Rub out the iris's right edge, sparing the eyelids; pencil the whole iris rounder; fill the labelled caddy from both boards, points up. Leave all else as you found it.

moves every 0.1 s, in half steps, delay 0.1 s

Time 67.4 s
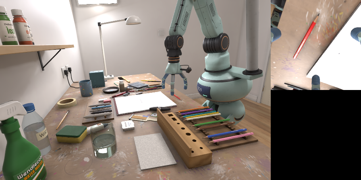C518 R550568454500600500402500480124t500430647i561535647m439535647e586432484

R518520495t500505500i491495500m509495500
R510508497t500506500i490494500m510494500
Rt500507500i489494500m510494500
R500500500t500508500i490494500m510494500
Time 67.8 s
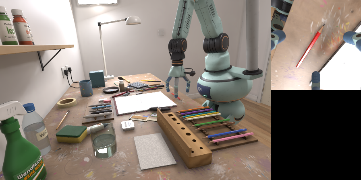C518 R553572453500600500402500480101t500438646i549528647m451528647e585434482

Rt500508500i490494498m510494498
Rt500508500i490494494m510494494
Rt500508500i490494491m510494491
Rt500508500i488493488m512493488
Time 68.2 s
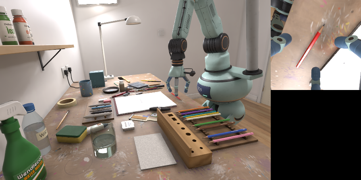C518 R553572453500600500402500480073t500448646i536520643m464520643e585434482

Rt500512495i490494492m511494492
Rt500512491i491495495m510495495
Rt500512489i492495499m508496499
Rt500512491i495497499
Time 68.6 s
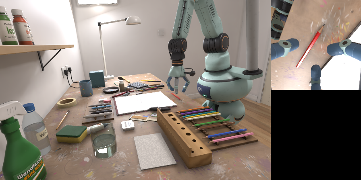C518 R553572453500600500402500480044t500463640i523513633m477513633e585434482

Rt500509495i496498500m504498500
Rt500507498
Rt500505499i498499500
Rt500505500
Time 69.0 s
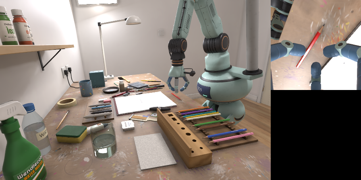C518 R553572453500600500402500480030t500474633i519511633m482511633e585434482

Rt500503500
R500506500t500504499i497498498m503498498
R500516500t500500499i499500499m501499499
R500528500t500501500i501500500m499500500
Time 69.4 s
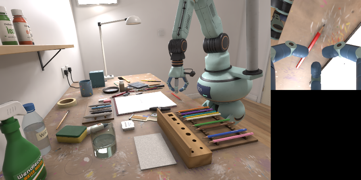C518 R553573453500600500402500480024t500479632i517509632m483510632e584434482

R502538499
R502536499499500498500
R500526500
R500514500
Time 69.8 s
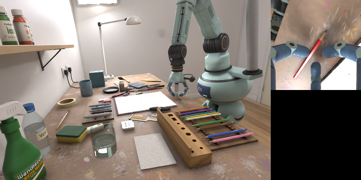C518 R554580453501600500402501480025t500479633i518510632m482510632e579438478

hold
hold
hold
R500502500
R500504500
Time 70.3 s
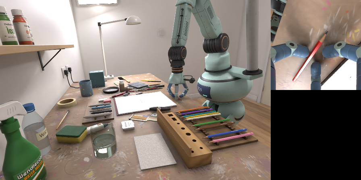C518 R554581453501600500402501480025t500479633i518510632m482510632e578439477

R498504501501500502500
R498504501
hold
R500502500
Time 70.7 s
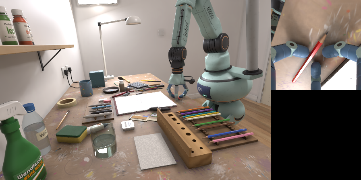C518 R553582453500600500402500480025t500479633i518510632m482510632e578440477

R500504500
R500504500
R500500500
Rm500500501
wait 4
Rt500505500i496498500m504497500
hold
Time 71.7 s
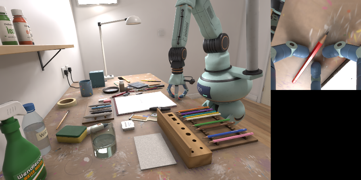C518 R553582453500600500402500480025t500479632i518510632m482510633e578440477

Ri496498500m504498500
R500502500t500504500i496498500m504498500
Ri496498500m504498500
Rt500504500i496498500m504498500
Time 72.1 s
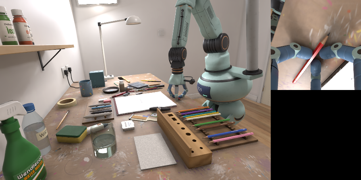C518 R553583453500600500402500480013t500486632i513507632m487507632e577440477

Rt500499500i496498500m504498500
Ri496498500m504497500
Ri496497500m504497500
Ri496497500m504497500
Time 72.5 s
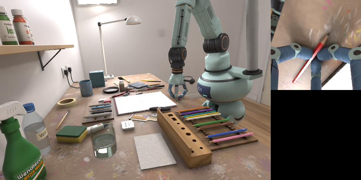C518 R553582453500600500402500480007t500485632i509506632m492505632e577440477

Ri496497500m504497500
Rt500502499i498499498m502499498
Rt500504498i496497496m504498496
hold
Rt500504498i495497497m505497497
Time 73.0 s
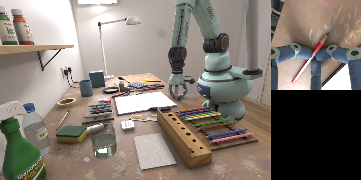C518 R553583453500600500402500480004t500485632i507504632m493504632e577440477

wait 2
R500486500
R495472498
R473464496508500502500
R444460493520500503500
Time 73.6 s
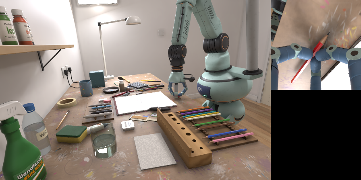C518 R552579453500600501402500480004t500486632i507504633m493504633e579438478

R417468490530500505500
R398480487536500508500
R388486485540500511500
R386488486541500510500
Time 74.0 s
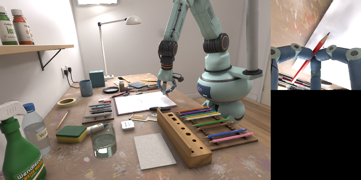C518 R533572451495597524402500480004t500486632i507504633m493504633e577442474

R384488487541500510500
R384488487541500510500
R393490487539500509500
R408494488534500509500
